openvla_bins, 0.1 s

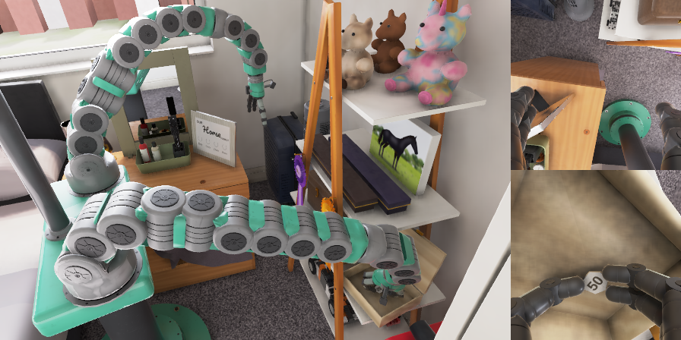R 404 393 1091, 2 57 82, -91 -33 25, 18, tips 0 -20 130, 12 14 131, -12 17 131. L 10 -223 1358, 6 81 58, 34 53 -78, 126, tips 0 75 145, 12 -74 147, -12 -74 147. Camera 1519, -6 -81 -58

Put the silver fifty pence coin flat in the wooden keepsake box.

128 129 129 128 128 128 5 128 128 128 128 128 128 128 128 128 128 128 128 128 128 128 255 128 128 128 128 128 128 128 128 128
